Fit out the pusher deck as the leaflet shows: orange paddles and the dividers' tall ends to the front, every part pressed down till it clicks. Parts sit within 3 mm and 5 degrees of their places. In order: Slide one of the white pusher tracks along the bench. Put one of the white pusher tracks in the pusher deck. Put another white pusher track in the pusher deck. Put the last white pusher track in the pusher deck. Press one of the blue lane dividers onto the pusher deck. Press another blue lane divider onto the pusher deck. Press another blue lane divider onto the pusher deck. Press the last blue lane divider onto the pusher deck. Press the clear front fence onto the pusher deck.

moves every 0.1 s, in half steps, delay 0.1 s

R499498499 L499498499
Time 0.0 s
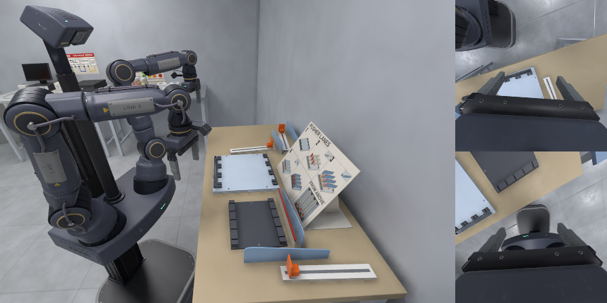C530 R466600398500600500464500407110e394538367 L454589526500600500536500593110e394536477

R497494500 L499494499
R497480500e500482500 L497480500e500482500
R497462500e500464500 L497462500e500464500
R499452499e500456500 L497452500e500456500
R499452499e500458500 L499450499e500458500
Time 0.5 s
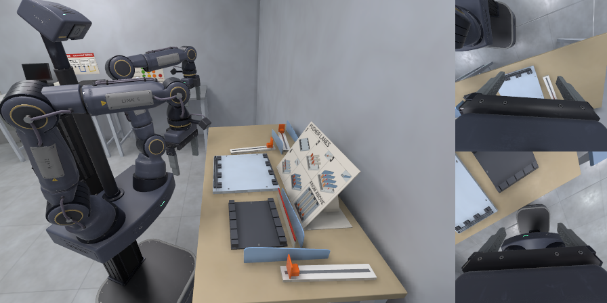C530 R466594398500600500464500407110e394534367 L454583526500600500536500593110e394532477

R499454499e500458500 L499452499e500458500
R497458500e500458500 L497458497e500458500
R497470500e500460500 L496470499e499460499
R497484500e500474500 L497484500e499474499
hold
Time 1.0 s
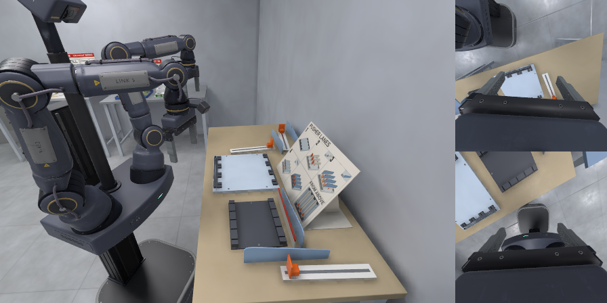C530 R466584398500600500464500407110e394522367 L454573526500600500536500593110e394521477

hold
R499498499
hold
hold
B503505505
B508515513
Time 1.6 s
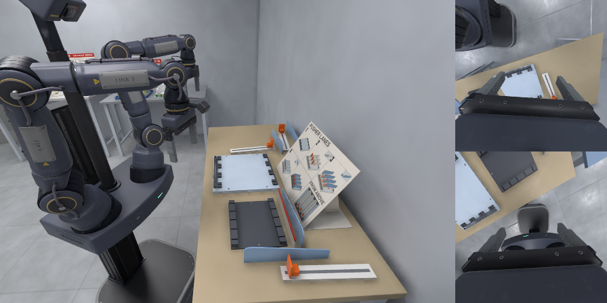C530 R466584398500600500464500407110e394521367 L454573526500600500536500593110e394520477

B514525521
B518534529
B522543537
B526550542
B528555546
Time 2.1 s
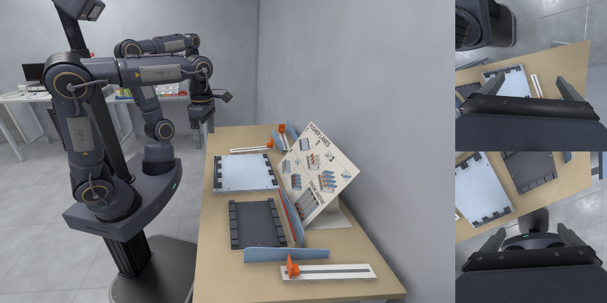C530 R483584421500600500474500403110e412521380 L458573547500600500526500597110e402520489

B528557548
B529557549
L494498497 B529557549
B527554546
B524548541
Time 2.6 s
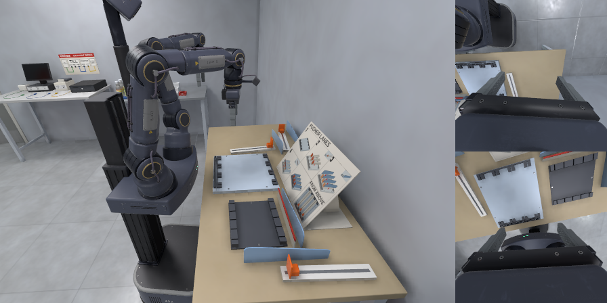C530 R508584465500600500492500400110e445521411 L460573585500600500508500600110e415520517

B522543537
B518532528
B513523519
B507513511
hold
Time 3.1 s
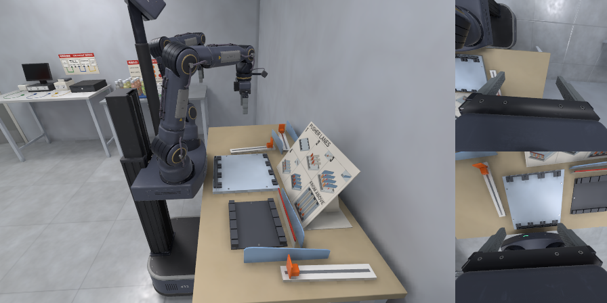C530 R518584493500600500503500400110e464521435 L458573607500600500497500600110e421520537

hold
hold
hold
hold
hold
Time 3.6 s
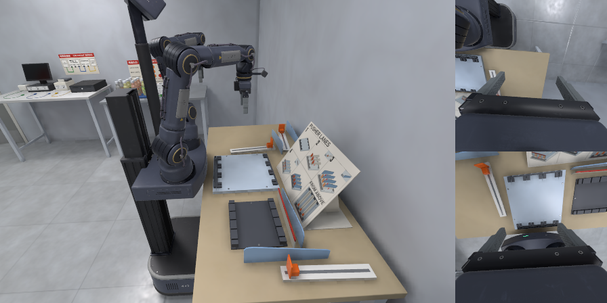C530 R518584494500600500504500400110e465521437 L458573607500600500496500600110e422520538

hold
R500498492500500500460
R503500483500500500460
R511500460500500500460
R520498436
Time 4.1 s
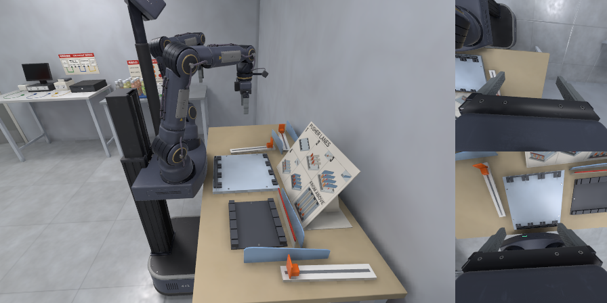C530 R519584491500600500504500400110e464521436 L458573607500600500496500600110e422520538

R528498410
R535498392500502500460
R536500385500502500472
R538500383
R539498385
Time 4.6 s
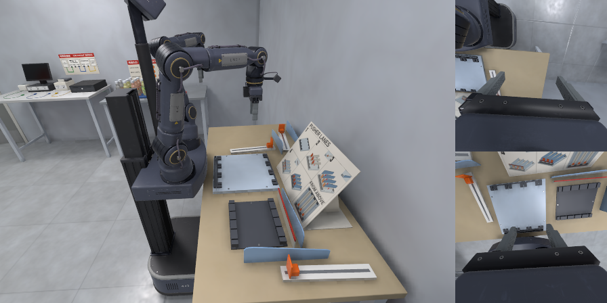C530 R528584465500600500503500400057e461522426 L458573607500600500496500600110e422520538

R536498388
R536500385
R538498386
R539498385499502499500
R538500386
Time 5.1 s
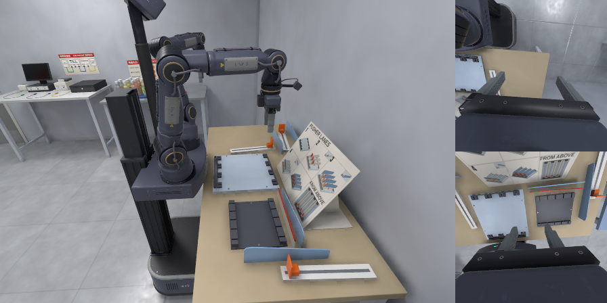C530 R539583434500600500503500400056e461523420 L458573607500600500496500600110e422520538

R536502385
R536506385
R538524386
R539544385
R538566386
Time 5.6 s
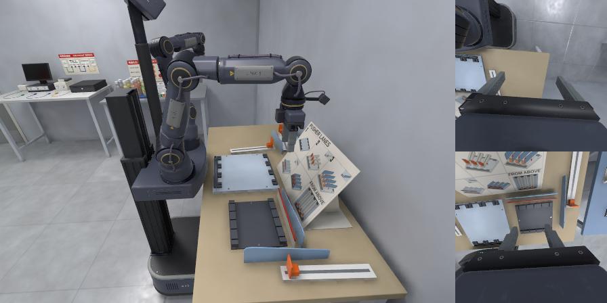C530 R549587402500600500502500400056e471527417 L458573607500600500496500600110e422520538

R536582388499502499500
R536594385
R538598386
R539596388
R538596389
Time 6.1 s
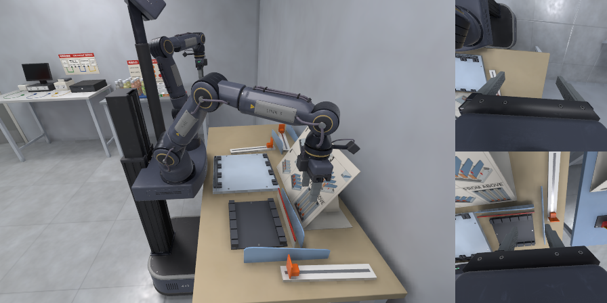C530 R561613368499600500501500400056e492545405 L458573607500600500496500600110e422520538

R534600399
R528600416500502497500
R520598445
R512592470
R507580490
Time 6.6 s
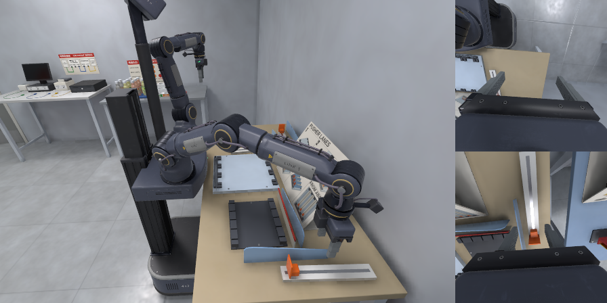C530 R567638349500600500501501400056e503566394 L458573607500600500496500600110e422520538

R503560500
R500538503
R499516501
R497506503
hold
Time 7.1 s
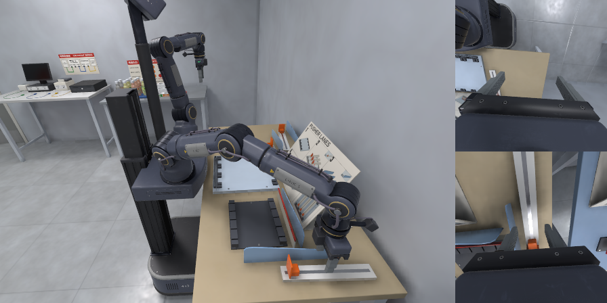C530 R567651348500600500501500400056e505573392 L458573607500600500496500600110e422520538

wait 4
R499496501
hold
hold
hold
R499504501
R499514501
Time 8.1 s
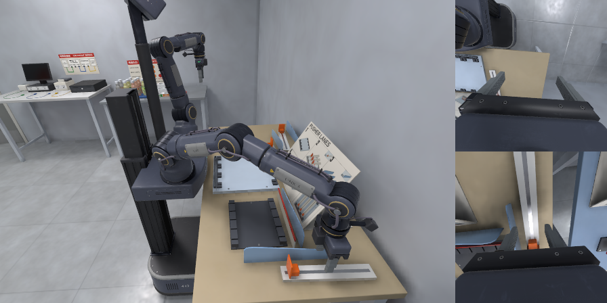C530 R568650348500600500501500400056e505573392 L458573607500600500496500600110e422520538

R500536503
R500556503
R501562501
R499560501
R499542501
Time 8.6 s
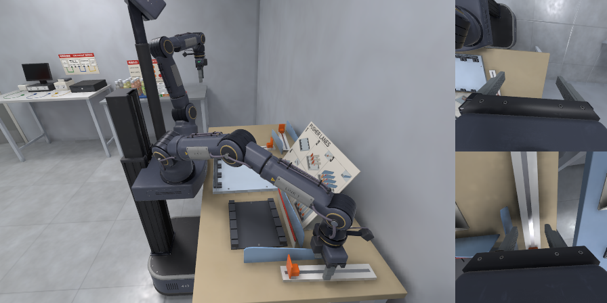C530 R568662348500600500501500400056e507579391 L458573607500600500496500600110e422520538

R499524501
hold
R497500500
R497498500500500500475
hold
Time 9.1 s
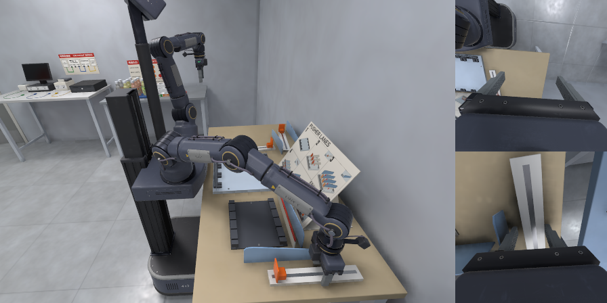C530 R568668348500600500501500400056e508582391 L458573607500600500496500600110e422520538

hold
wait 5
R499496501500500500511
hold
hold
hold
